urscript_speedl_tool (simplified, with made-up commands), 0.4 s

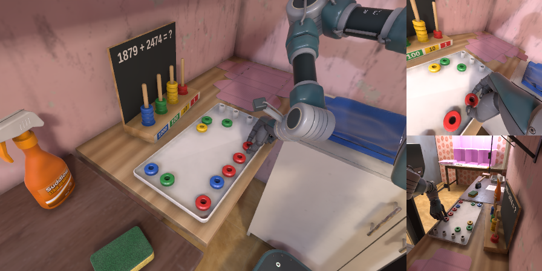R 165 437 478, -37 93 7, 19 0 98, 17, tips 15 24 124, 15 68 126, 6 43 73, -10 40 65, -21 39 58. Camera 457, 4 65 76, 100 -6 0

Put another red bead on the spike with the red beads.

speedl(in_tool([0.024, 0.006, -0.041, 0.00, 0.00, 0.00]), a=5)
rq_move(250)
set_thumb([0.001, 0.005, -0.001])
set_index([0.000, -0.007, -0.002])
set_middle([0.000, 0.000, -0.007])
set_ring([0.000, 0.000, -0.006])
set_little([0.003, 0.003, -0.008])
